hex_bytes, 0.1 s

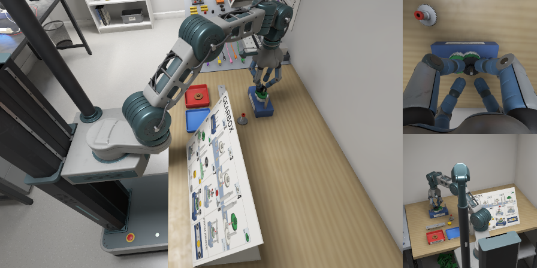R 222 582 703, 0 100 0, 64 0 77, 30, tips 0 -24 157, 24 0 157, 0 25 157, -24 0 157. Base. Camera 1553, -4 80 60, 100 5 0

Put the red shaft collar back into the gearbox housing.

7FC7147F4800800800D858008008007EB8007F08007EB7F08228007F0800800800
